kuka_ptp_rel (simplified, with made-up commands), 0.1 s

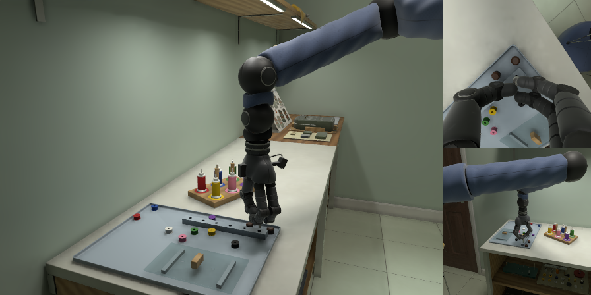R joints 107 65 -125 118 -70 -1 6, 608 -442 55, -1 2 -100, -70 72 2, 0, tips 0 -11 159, 15 9 160, -15 6 159. Torso joints 704. Base. Camera 408 299 450, 36 -90 -26, -93 -37 -1

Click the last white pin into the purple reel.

PTP_REL {A1 0.59, A2 0.64, A3 0.22, A4 -0.77, A5 -0.67, A6 0.67, A7 -1.04}
